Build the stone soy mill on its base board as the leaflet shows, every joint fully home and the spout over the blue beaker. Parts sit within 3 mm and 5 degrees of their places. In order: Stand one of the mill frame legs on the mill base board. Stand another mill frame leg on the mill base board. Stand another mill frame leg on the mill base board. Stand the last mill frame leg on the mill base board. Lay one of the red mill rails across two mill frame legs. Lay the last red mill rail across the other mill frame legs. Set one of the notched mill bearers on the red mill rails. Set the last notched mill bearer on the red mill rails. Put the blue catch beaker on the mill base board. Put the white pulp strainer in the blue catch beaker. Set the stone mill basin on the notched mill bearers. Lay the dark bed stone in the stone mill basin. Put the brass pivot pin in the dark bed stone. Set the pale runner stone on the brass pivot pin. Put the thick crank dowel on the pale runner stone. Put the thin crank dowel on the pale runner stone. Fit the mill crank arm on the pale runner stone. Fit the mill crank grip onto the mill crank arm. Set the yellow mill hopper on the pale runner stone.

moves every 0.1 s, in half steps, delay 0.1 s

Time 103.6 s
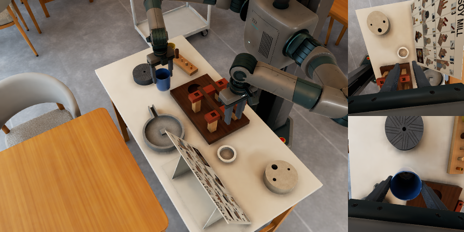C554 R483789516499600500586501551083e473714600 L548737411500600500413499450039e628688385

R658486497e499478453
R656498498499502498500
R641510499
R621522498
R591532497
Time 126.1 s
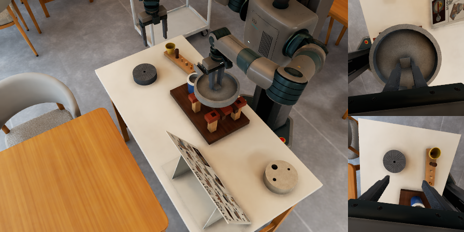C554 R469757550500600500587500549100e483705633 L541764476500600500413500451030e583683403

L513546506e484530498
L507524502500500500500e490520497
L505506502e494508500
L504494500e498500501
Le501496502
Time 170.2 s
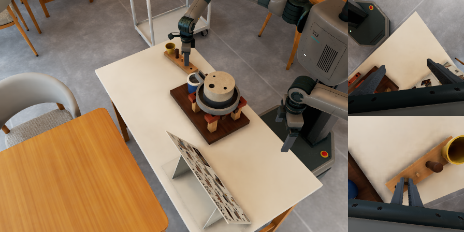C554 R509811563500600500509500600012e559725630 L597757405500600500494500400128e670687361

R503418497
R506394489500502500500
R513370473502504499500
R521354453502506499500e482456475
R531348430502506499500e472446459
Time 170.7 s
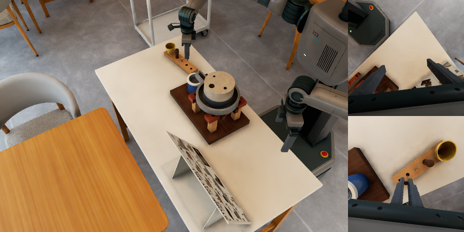C554 R510790560500600500511501599012e559720630 L597757405500600500494500400128e670687361

R538352410502506499500
R545362395500506500500
R549372383500506500500
R556386372499506498500
R558396362499506498500e450432393
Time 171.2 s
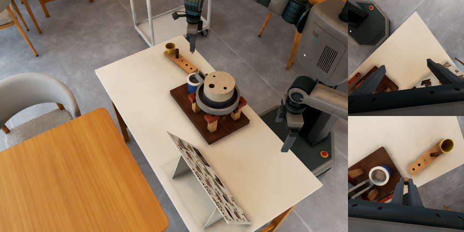C554 R518763540499600500515500599012e551708617 L597757405500600500494500400128e670687361

R561406357499508498500e454426380
R561414352500508500500
R564424349500508500500
R565432345498506501500
R566442342498506501500e478442352
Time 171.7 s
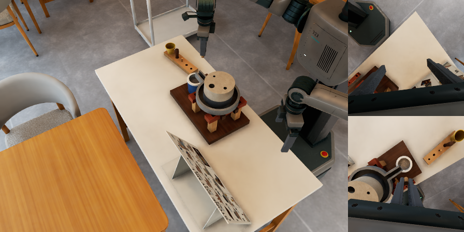C554 R530747510500600501520499598012e543694593 L597757405500600500494500400128e670687361

R567450339497506499500e486444347
R569460339497506499500e493450342
R567472339498506501500e499460342
R563490352498506501500e503474351
R556506367e507486369
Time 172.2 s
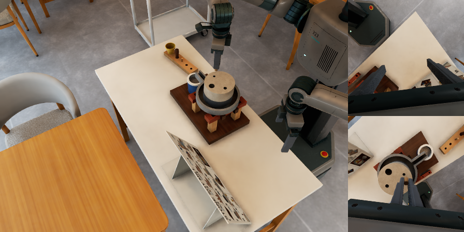C554 R542739478500600501524499597012e541684562 L597757405500600500494500400128e670686361

R544524402498504501500
R529534435
R515528466
hold
hold
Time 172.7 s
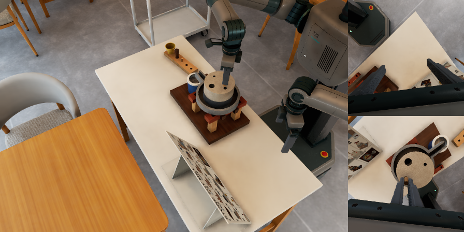C554 R548744464500600500526500597012e542685549 L597757405500600500494500400128e670687361

hold
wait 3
R501500504
R500500506
hold
hold
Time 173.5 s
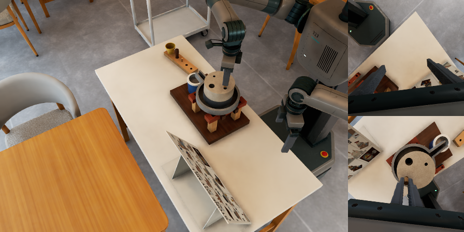C554 R548745465500600500526500597012e542685549 L597757405500600500494500400128e671687361

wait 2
R503500503
R505504502
R505510502
R505512502
R503514503
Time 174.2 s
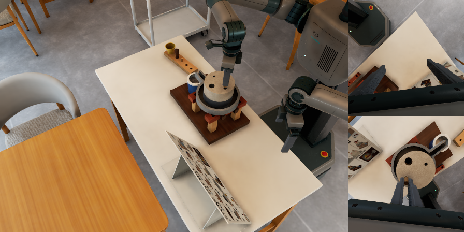C554 R549746465500600500526500597012e541686549 L597757405500600500494500400128e671687361

R503514503
R503514501
R501514502
R501514502
R501514502
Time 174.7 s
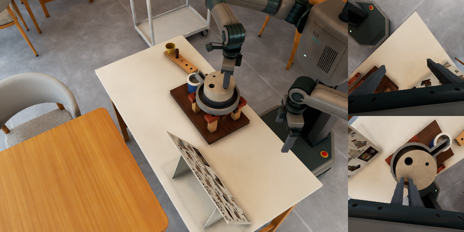C554 R549750465500600500526500597012e541687549 L597757405500600500494500400128e671687361

R501514504
R501514504
R501514504
hold
hold
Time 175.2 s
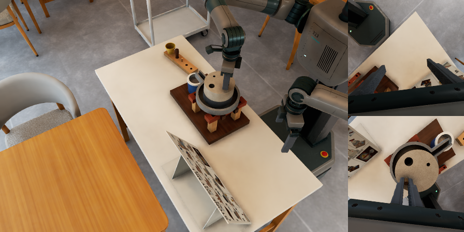C554 R549752465500600500526500597012e540689550 L598757405500600500494500400128e671687361

hold
R501500502500500500510
R501498502500500500519
hold
R501492502
R501472504
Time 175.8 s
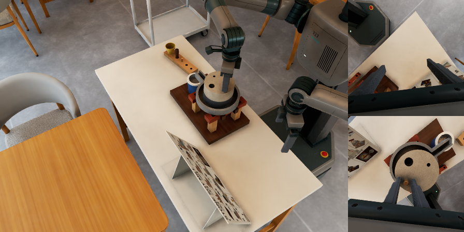C554 R549752465500600500526500597031e540689550 L597757405500600500494500400128e670687361

R499450509
R486434537
R470430573500498500500e504474567
R453448617500496500500e500488607
R442472644500494500503e498508634
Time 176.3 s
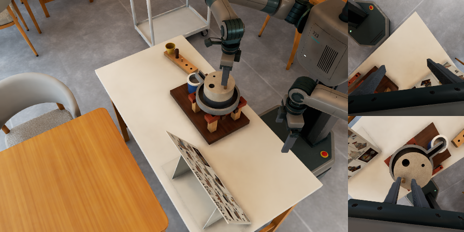C554 R546742471500600500526500597031e541685558 L598757404500600500494500400128e671686361

R433496661500494500500e499528648
R431514666500494500503e504540650
R431526666502494499500
R433534665502494499500
R434542662502494499500
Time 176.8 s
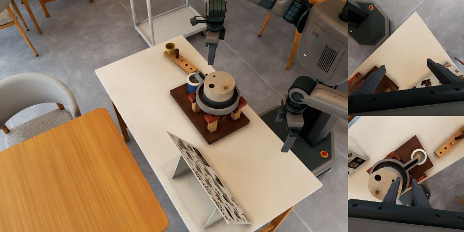C554 R532743502500600499521501598035e542692589 L597757405500600500494500400128e671687361

R434550662502494499500e530558630
R435558660503492501503
R436564657503492501500
R438572652503492501500
R439582648502494499500
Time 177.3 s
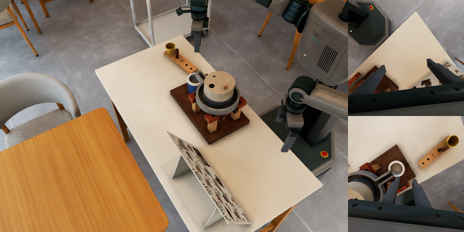C554 R519754534500600499516501599038e550704614 L597757405500600500494500400128e671687361

R441592643502494499500e546558587
R445604635501494502500e547552578
R450616622501494502500
R456626609501494502500
R466630586
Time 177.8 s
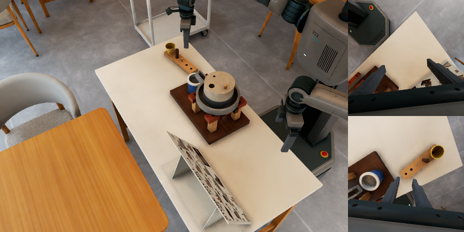C554 R507774561501600499512501599038e558716630 L597757405500600500494500400128e670687361

R475624563501496502500
R486606537501496502500
R493584522
R499552509
hold
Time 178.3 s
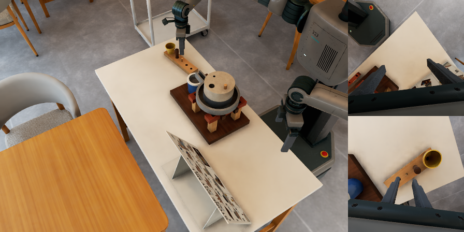C554 R503796571501600500509500600038e561722633 L597757405500600500494500400128e670687361

hold
hold
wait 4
R503496497
hold
hold
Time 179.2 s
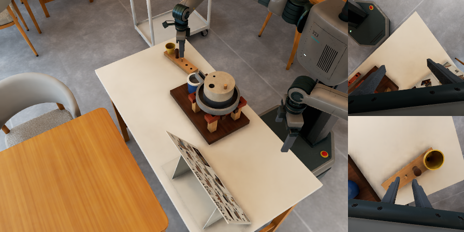C554 R503799571500600500509500600038e561722633 L597757405500600500494500400128e670687361

hold
hold
R504516499
R502534499
R502552499
R502556499
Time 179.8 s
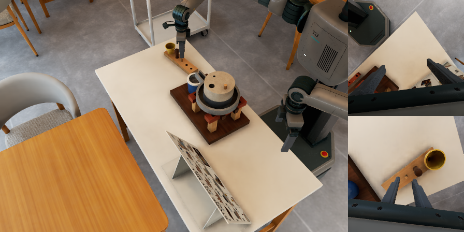C554 R503802571500600500509500600038e560723633 L597757405500600500494500400128e670687361

R502552499
R502540499e491506493
R503524501e491502493
Re495500493
hold
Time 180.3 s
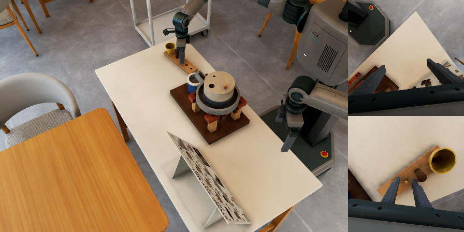C554 R503811571500600500509500600038e560725632 L597757405500600500494500400128e670686361

hold
R502498499501500502461
hold
hold
R502498499500500500500
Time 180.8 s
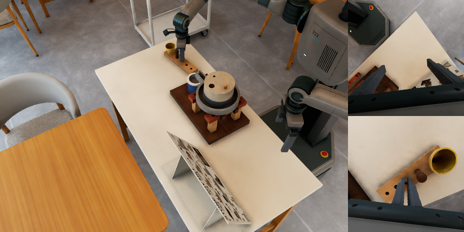C554 R503811571500600500509500600009e560725632 L597757405500600500494500400128e670687361

hold
hold
R504476499
R504452499
R503424497
R506404493500502500500
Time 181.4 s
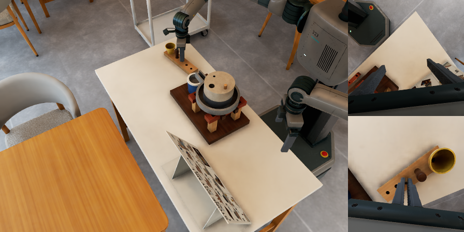C554 R503807571500600500509500600009e560724633 L597757405500600500494500400128e670687361

R511380479500504500500
R518362463e487460482
R525352443502506499500e478452470
R532354428502506499500e472448461
R539362412502508499500
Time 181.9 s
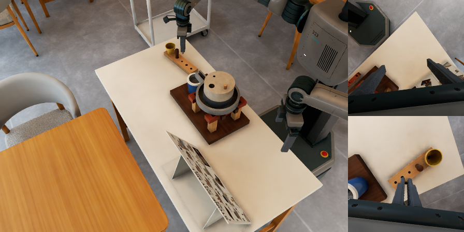C554 R505783565499600500512500599009e559717630 L597757405500600500494500400128e670687361

R545370399
R549382387499508498500
R554392379499508498500
R556402372499508498500e454438408
R557410364500508500500e457432399
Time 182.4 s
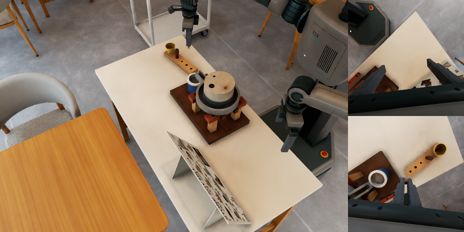C554 R514759544500600500517500599009e551706617 L597757405500600500494500400128e670687361

R560420361500508500500
R561428357500508500500
R564438353
R563446352498506501500
R564458349498506501500e477448367
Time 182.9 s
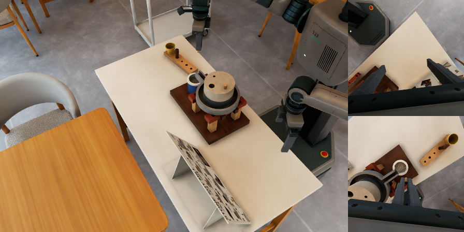C554 R525744516500600501522499598009e543694594 L597757405500600500494500400128e670687361

R565470351498508501500e483454365
R560488361e487464372
R552506379
R539524412497504499500
R525534443
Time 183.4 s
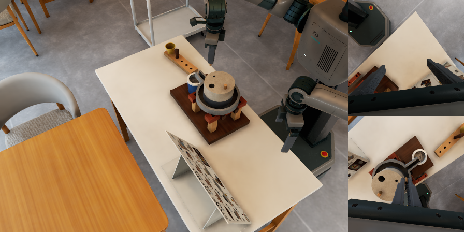C554 R536741488500600501526499597009e541687570 L597757405500600500494500400128e670686361

R515528471
hold
hold
hold
hold
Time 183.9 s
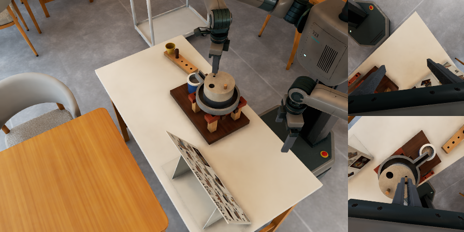C554 R539745483500600500527500596009e540688567 L597757405500600500494500400128e670686361

hold
hold
R501500504
hold
R500500506
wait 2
R503498501
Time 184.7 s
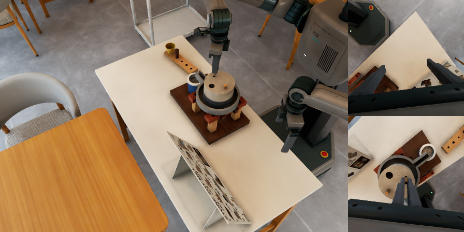C554 R538745483500600500527500596009e540689568 L597757405500600500494500400128e670686361

hold
hold
R503500501
R503506501
R503510501
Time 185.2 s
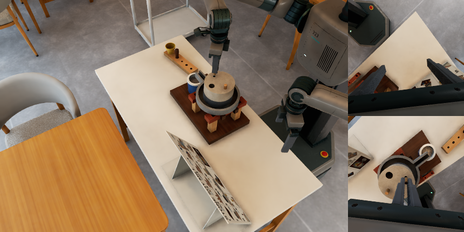C554 R539745483500600500527500596009e540689568 L597757405500600500494500400128e670686361

R503512501
R501514502
R501514502
R501514502
R503514501
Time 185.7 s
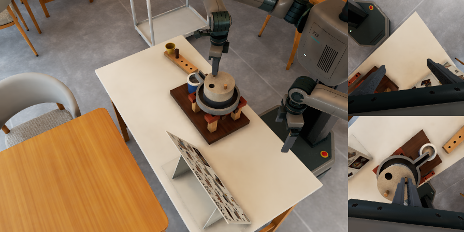C554 R538748483500600500527500596009e539690568 L597757405500600500494500400128e670686361

R503514501
R503514501
R503514501
R503514501
R503512501
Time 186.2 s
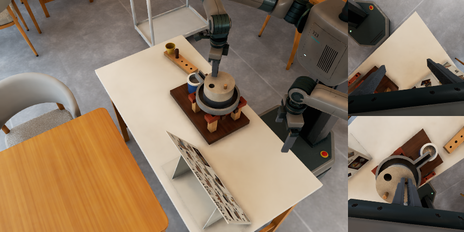C554 R539751483500600500527500596009e539692568 L597757405500600500494500400128e670686361

hold
hold
R503500501500500500510
R503500501500500500519
R503498501
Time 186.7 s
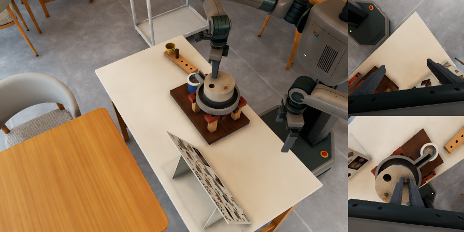C554 R539752483500600500527500596028e538692568 L597757405500600500494500400128e670687361

R503492501
R503472501
R504446505e509472496
R510416522499506496500e515460516
R522404545495512493500e519460544
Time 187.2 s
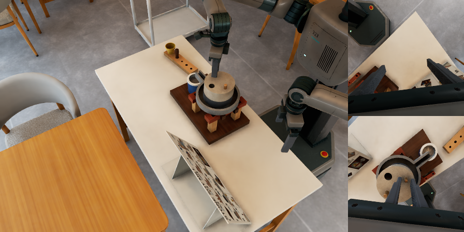C554 R539746484500600500528500596028e540689568 L597757405500600500494500400128e670686361

R540440583491522486500e517488594
R554494614487530482504
R562554628483538477500
R564594623479542474505
R562622607478546472500e533602669
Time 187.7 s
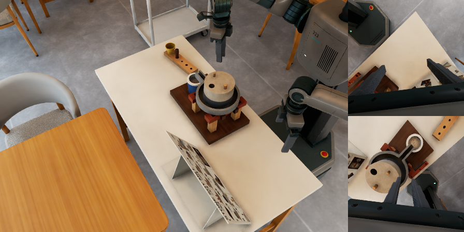C554 R548745503510599489547505588034e543694594 L597757405500600500494500400128e671687361

R559640591478548470500e544608659
R553652572480548469500
R549660556478548470500
R543666539478546472500
R535666525479544474500
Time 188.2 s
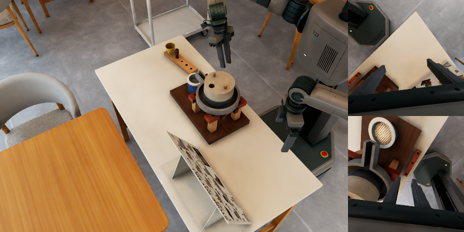C554 R558775517523592469573505568034e553715622 L597757405500600500494500400128e670686361

R528656511483538477500e539572556
R522642502487530482500e526558533
R518614495491522486500e510538515
R512588493
R507554495497508497500
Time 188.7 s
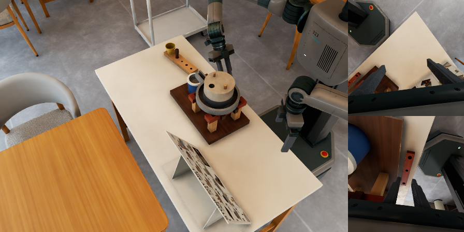C554 R562802518527586456586500551034e558727630 L597757405500600500494500400128e670687361

hold
hold
R502500499
hold
hold
hold
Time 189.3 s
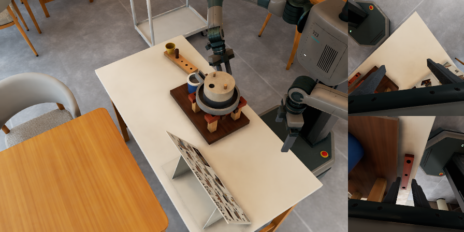C554 R562806518526585455587500550034e558728630 L597757405500600500494500400128e670687361

hold
R501498497
hold
hold
R502498499
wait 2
R507514491
R513530482
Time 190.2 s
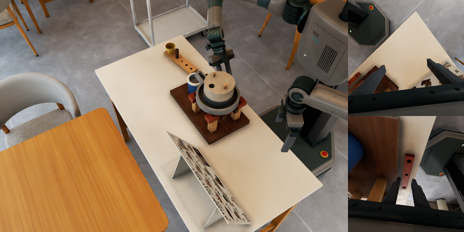C554 R562806517526585455587500550034e557728629 L597757405500600500494500400128e670687361

R518544474
R519548471
R518542474
R514534482
R510520488
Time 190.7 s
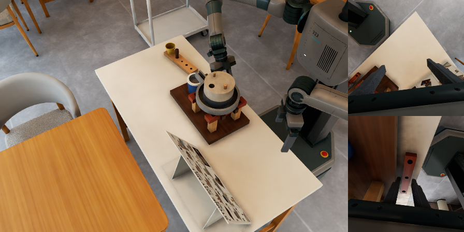C554 R565815512526585455587499550034e553732623 L597757405500600500494500400128e670687361

hold
R503502497
hold
hold
R502498499500500500466
hold
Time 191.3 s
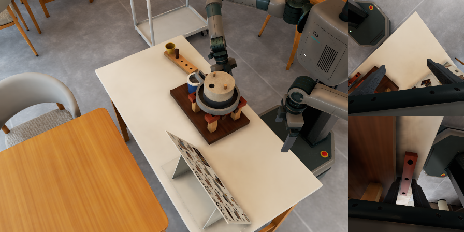C554 R566816511526585455587500550030e553732622 L597757405500600500494500400128e670687361

hold
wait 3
R501472502
R501440502
R500400500
R502372499e507450512 Le496500501
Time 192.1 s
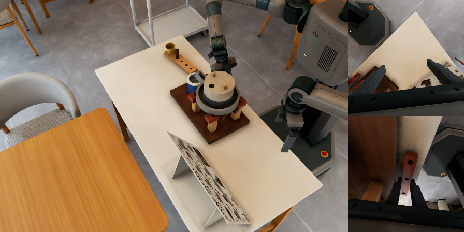C554 R566811511526585455587500550025e554730624 L597757405500600500494500400128e670687361

R500348496e506444510
R499334492e503436501
R495326487
R491322482
R483322472
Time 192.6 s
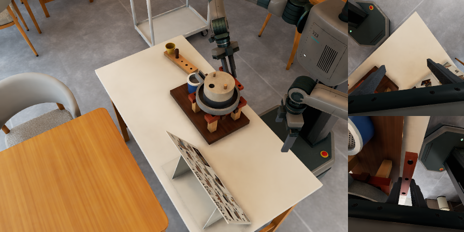C554 R564778510526585455587500549025e554718625 L597757405500600500495500400128e671687361

R477324464
R468330450e469424437
R459336439e466418423
R449346423
R438362412
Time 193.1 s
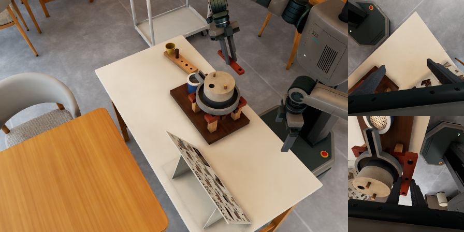C554 R558748502527585455587499550025e549703613 L597757405500600500494500400128e670686361

R428390395
R420426387
R430490402
R449546429e475512435
R470576462
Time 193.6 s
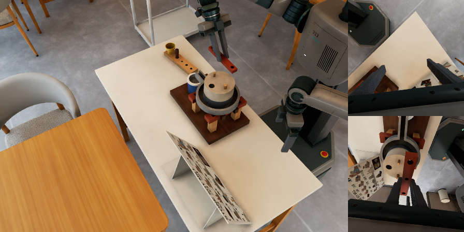C554 R544732482527585456586499550025e542697591 L597757405500600500494500400128e670686361

R487574483
R497552497
hold
hold
hold
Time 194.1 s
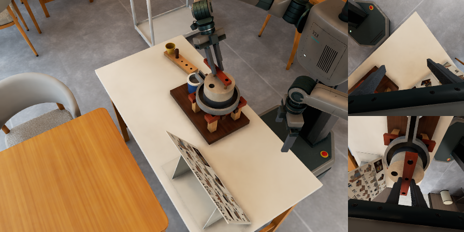C554 R541743478526585455587500550025e540701591 L597757405500600500494500400128e671686361

hold
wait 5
R503500501
R501504502
R501510502
R501512502
